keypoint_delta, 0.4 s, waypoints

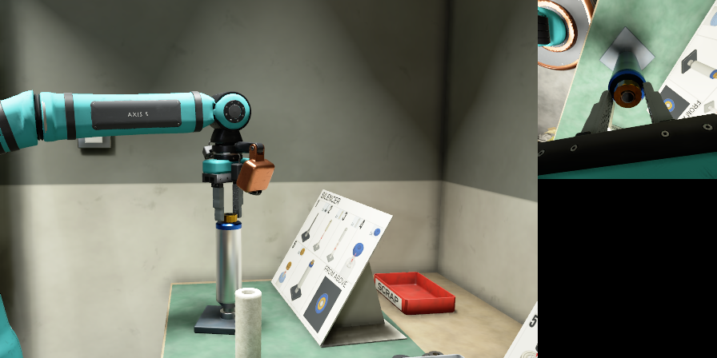R -88 198 1094, 0 100 0, 65 -1 76, 45. Camera 1268, 0 11 99, 100 -1 0

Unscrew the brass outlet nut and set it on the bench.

R500500500477500554522500445
